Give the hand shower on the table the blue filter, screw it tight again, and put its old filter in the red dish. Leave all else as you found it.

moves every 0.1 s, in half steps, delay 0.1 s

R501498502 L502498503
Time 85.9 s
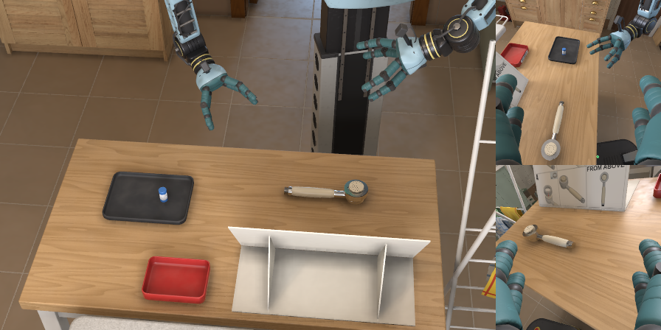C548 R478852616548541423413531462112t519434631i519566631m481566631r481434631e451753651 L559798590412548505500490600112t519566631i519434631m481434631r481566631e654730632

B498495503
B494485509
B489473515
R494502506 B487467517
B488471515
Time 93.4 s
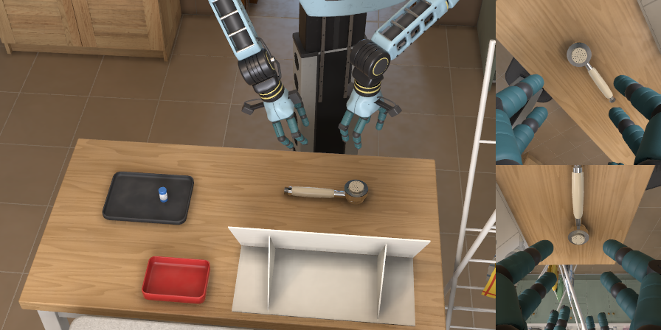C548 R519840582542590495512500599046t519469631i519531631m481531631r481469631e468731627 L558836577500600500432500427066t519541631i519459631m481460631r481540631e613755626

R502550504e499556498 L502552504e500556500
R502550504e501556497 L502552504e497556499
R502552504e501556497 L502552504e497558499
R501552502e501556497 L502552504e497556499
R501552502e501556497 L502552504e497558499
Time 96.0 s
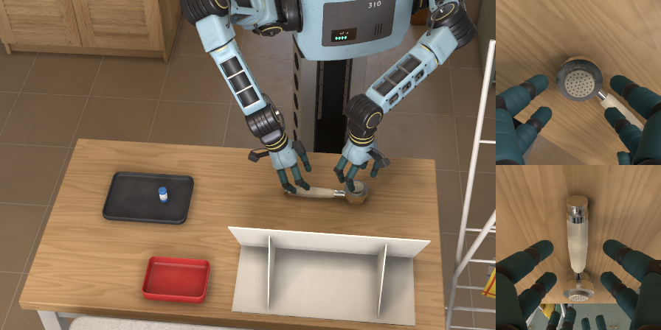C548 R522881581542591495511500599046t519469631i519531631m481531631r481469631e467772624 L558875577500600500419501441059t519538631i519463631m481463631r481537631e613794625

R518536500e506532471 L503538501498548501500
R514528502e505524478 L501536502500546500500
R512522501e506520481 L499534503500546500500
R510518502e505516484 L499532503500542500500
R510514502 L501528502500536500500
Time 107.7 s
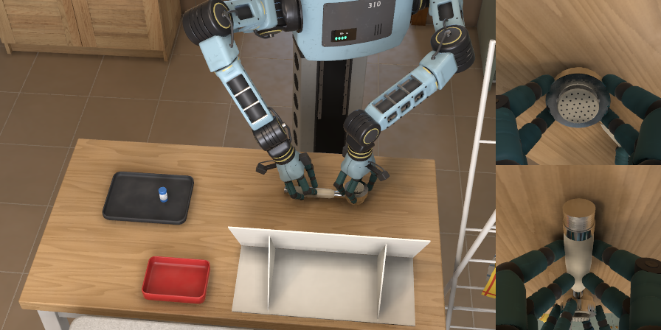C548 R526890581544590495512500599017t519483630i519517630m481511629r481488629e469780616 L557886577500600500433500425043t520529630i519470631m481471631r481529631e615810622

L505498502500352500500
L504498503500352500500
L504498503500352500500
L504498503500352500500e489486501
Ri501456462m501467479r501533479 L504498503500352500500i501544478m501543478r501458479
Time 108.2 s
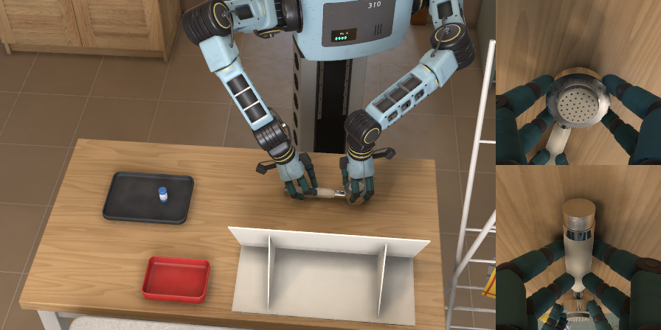C548 R527890581544590495512500599017t519483630i519517630m481512629r481488629e469780616 L557886577499600500530500405043t520529630i519470631m481471631r481529631e615808623

Ri501456462m501467479r501533479 L504498503500352500500i501544478m501543478r501458479
Ri501456462m501467479r501533479 L504498503500352500500i501544478m501543478r501458479
Ri501456462m501467479r501533479 L504498503500352500500i501544478m501543478r501458479
Rt499530482i501456462m501467479r501533479 L502498504500352500500i501544478m501543478r501458479
Ri501456462m501468479r501533479 L502498504500360500500t498472490i502544479m502543479r502458480
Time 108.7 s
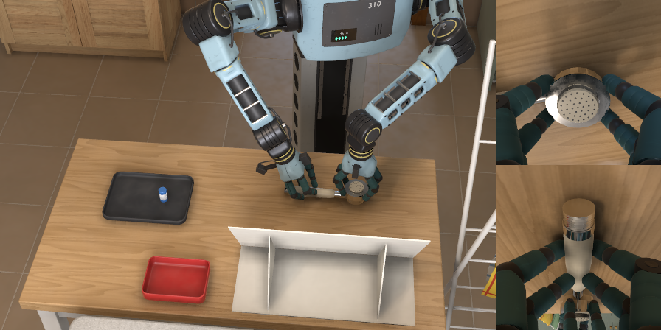C548 R527890581544590495512500599017t519483630i519517630m481511629r481488629e469780616 L557886577499600500597500477043t520529630i519470631m481470631r481528631e614805623

Ri501456462m501468479r501533479 L502498504502398499500i502544478m502543478r502458479
Ri501456462m501468479r501533479 L501498502502442499500i502544478m502543478r502458479
Ri501456462m501468479r501532480 Li502544478m502544478r502458479
Ri501456462m501468479r501532480 Lt499470489i502545477m502544477r502457478
Ri501456462m501468479r501533479 Li502545477m502545477r502457478
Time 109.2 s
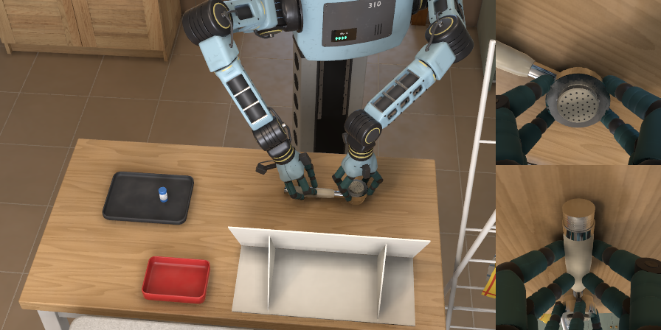C548 R526890581544590495512500599017t518483630i519517630m481511629r481488629e468780617 L557886577500600500595500531044t519529630i519470631m481471631r481528631e612803623

Ri501456462m501468479r501533479 Li502546477m502545477r502456478
Ri501456462m501468480r501533480 Lt500484496i501526492m501525492r501476492
Ri501456462m501468480r501532480 Lt501500500i500499500m500499500r500500499
Ri501456462m501468480r501532480 Lt500502500i500498500m500498500r500502500
Ri501456462m501468479r501532480 Lt500504500i500496500m500496500r500503500
Ri501456462m501468480r501532480 Li500496500m500496500r500503500
Ri501456462m501468480r501532480 Lt500503500m500497500
Ri501456462m501468480r501532480 Lt500501500
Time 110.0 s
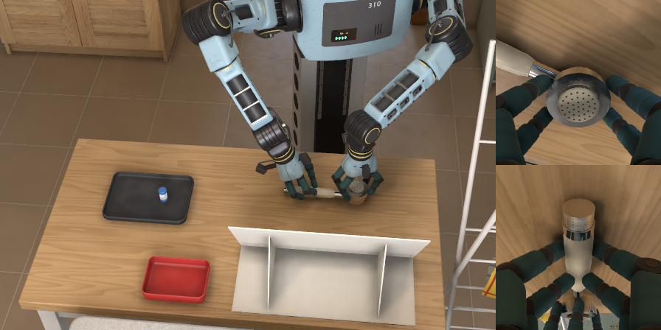C548 R526890581544590495512500599017t518483630i519517630m481511629r481488629e468780617 L557886577500600500595500532052t519534630i519465631m481466631r481533631e612803623

Ri501456462m501468480r501532480 Lr500502500
Ri501456462m501468480r501532480 L502498504498524501500t499501500m500499500r500502500
Ri501456462m501468480r501532480 L502498504500566500500
Ri501456462m501468480r501532480 L502498504500606500500
Ri501456462m501468480r501532480 L504500503500632500500t500501500
Ri501456461m501468480r501532480 L501500502500640500500t500501500
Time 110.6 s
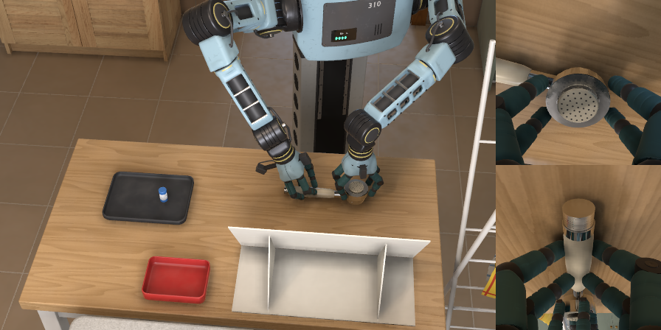C548 R526890581544590495512500599017t518483630i519517630m481511629r481488629e468780617 L557886577500600500600500504055t518536630i519464631m481465631r481535630e613804623

Ri501456461m501468480r501532480 L503500501500644500500t500500501r500501501
Ri501456461m501468480r501532480 L501498502500644500500
Ri501456461m501468480r501532480 L501498502500644500500
L502498504500644500500
L502500504498644501500
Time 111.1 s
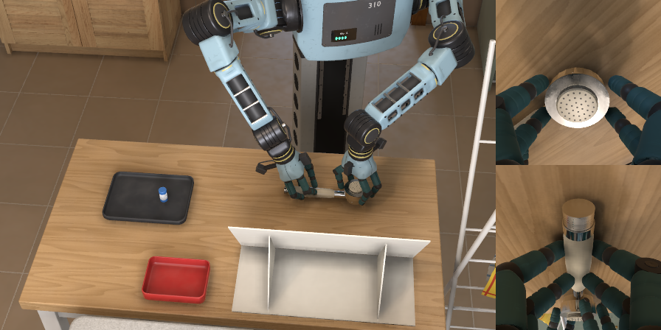C548 R526890581544590495512500599017t518483630i519517630m481511629r481488629e468780617 L557886577500600500558500419056t518536631i519464631m481465631r481536631e614807623

L502498504498646501500
L504500503500646500500
L501498502500646500500
L501498502500644500500
L501498502500644500500
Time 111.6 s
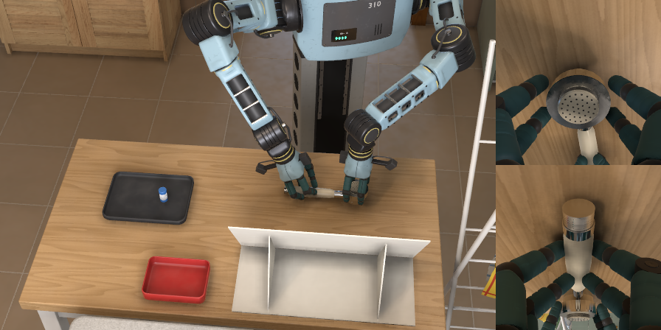C548 R526890581544590495512500599017t518483630i519517630m481511629r481488629e468780617 L558886577500600500462500408055t518536631i519464631m481464631r481536631e616810622

L502500504500644500500e501502502
L502500504500644500500
L502500504500644500500
Ri501456461m501468480r501532480 L501498502500646500500
Ri501456461m501468480r501532480 L503498501500646500500
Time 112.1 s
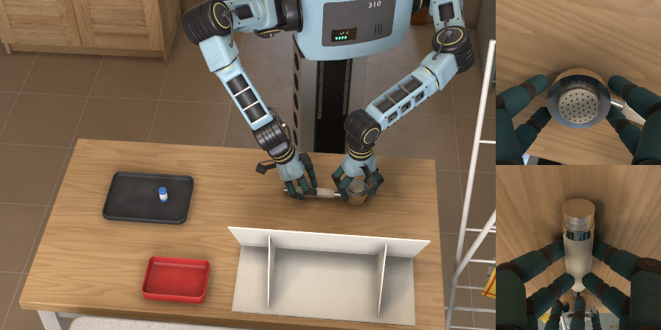C548 R526890581544590495512500599017t518483630i519517630m481511629r481488629e468780616 L557886577500600500401500483055t518536631i519464631m481464631r481536631e616811622

Ri501456461m501468480r501532480 L503498501500620500500
Ri501456461m501468481r501532481 L502500504501578502500
Ri501456461m501468481r501532481 L502500504
Ri501456461m501468481r501532481
Ri501456461m501468480r501532480
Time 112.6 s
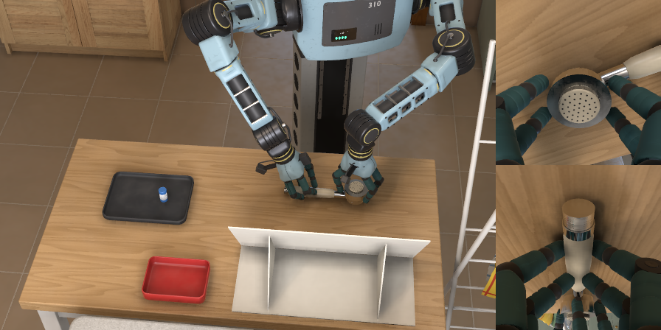C548 R526890581544590495512500599017t518483630i519517630m481511629r481488629e468780616 L557886577500600500416500554055t518536631i519464631m481464631r481536631e616812622

hold
Lt500495500i500505501m500505501r500495500
hold
Lt500495500i500505500m500505500r500495500
Lt501500500i500505500m500505500r500495500
Lt500494499i500510498m500510498r500491498
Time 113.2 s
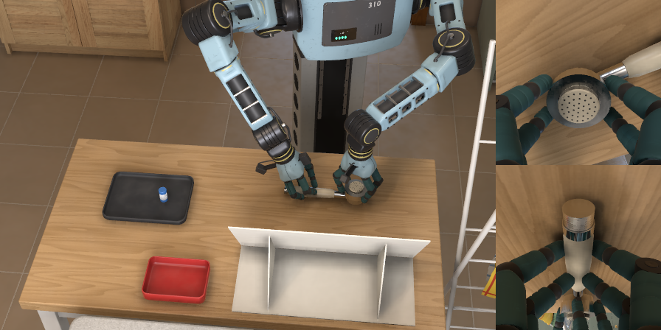C548 R526890581544590495512500599017t518483630i519517630m481511629r481488629e468780617 L557886577500600500416500555049t519533631i519468631m481468631r481532632e616812622

Lt500480495i500529491m500529491r500471491
Lt500468488i500544479m500544479r500455479
Lt500466486i500548474m500548474r500452474
L501498502498492501500i500547474
L503496501498454501500t499470488i500546476m500545476r500455477
Ri501456460m501468480r501532480 L503496501498412501500t499472489i500544477m500544477r500457478
Ri501456460m501468480r501532480 L503496501500378500500t498473490i500543479m500543479r500458480
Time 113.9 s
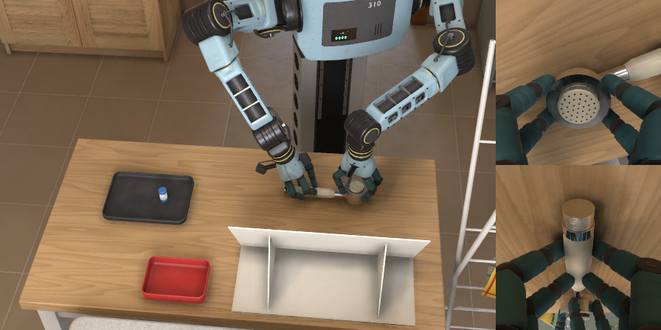C548 R526890581544590495512500599017t518483630i519517630m481511629r481488629e468780617 L557886577500600500410500544042t520529630i519471631m481471631r481529631e616812622

Ri501456460m501469480r501532480 L503496501500362500500i500542480m500542480r500459481
Ri501456460m501469480r501532480 L501496502500356500500t498474491i500541480m500541480
L501496502498354501500
L501496502498354501500
L503496501498354501500
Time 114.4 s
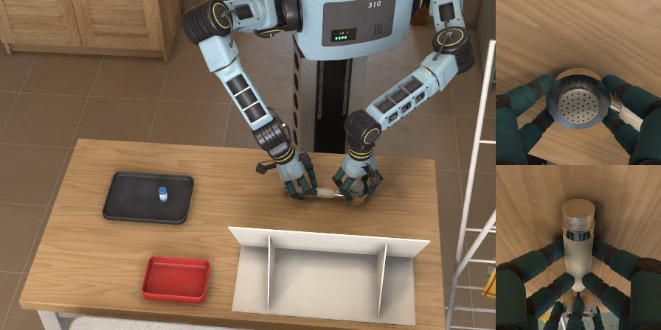C548 R526890581544590495512500599017t518483630i519517630m481511629r481488629e468780616 L557886577500600500412500452042t519529630i519471631m481471631r481529631e616811622

Ri501456460m501469481r501532481 L503496501500354500500e489484501
Ri501456460m501469481r501532481 L503496501500354500500
Ri501456460m501469481r501532481 L501496502499356498500
Ri501456460m501469481r501532481 L502496504499356498500
Ri501456460m501469481r501532481 L502496504499354498500
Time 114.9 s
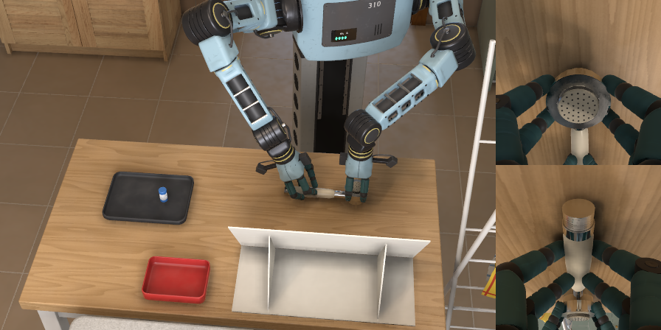C548 R526890581544590495512500599017t518483630i519517630m481511629r481488629e468780617 L557886577500600500494500400042t519529630i519471631m481471631r481529631e615808623

L504496503500354500500
L504496503500354500500
L504496503499354498500
L502496504499354498500
L501496502499354498500
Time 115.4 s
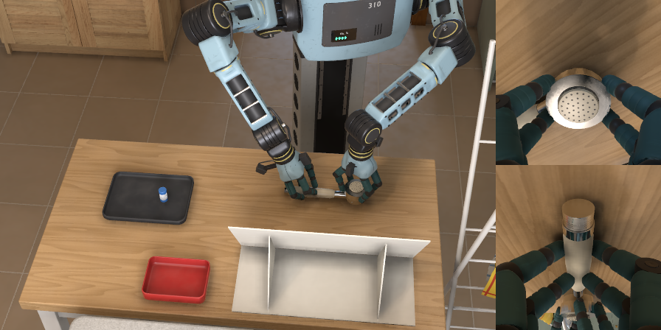C548 R527890581544590495512500599017t518483630i519517630m481511629r481488629e468780617 L557886577500600500582500443042t519529630i519471631m481471631r481529631e614806623

L501496502499356498500
L501496502500362500500
L504496503500400500500
L502496504
L504494503500478500500i501542480m501542480r501459481
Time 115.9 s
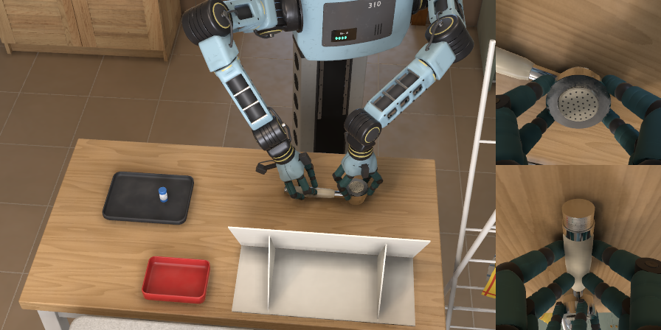C548 R526890581544590495512500599017t518483630i519517630m481511629r481488629e468780617 L557885577500600500596500528042t519529630i519471631m481471631r481529631e612803623

L501494502
L501494502
hold
Li501542480m501542480r501459481
Li501542480m501542480r501459481
L502498504i501542480m501542480r501459481
Li501542480m501542480r501459481
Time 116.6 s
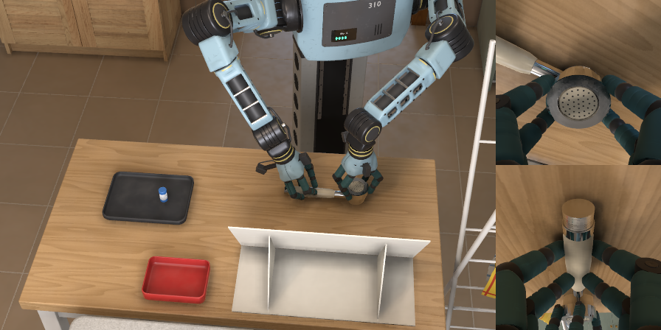C548 R526890581544590495512500599017t518483630i519517630m481511629r481488629e468780617 L557885577500600500594500533042t519529630i519471631m481471631r481529631e612802623

Li501542480m501542480r501459481
L502492504i501542480m501542480r501459481
L501478502500502500500i501542480m501542480r502459481
L504460505500504500500i502542480m502542480r502459481
L509440509500506500500i502542480m502542480r502459481
L524438531500510500500i502542480m502542480r502459481
L547448559500512500500i502542480m502542480r502459481
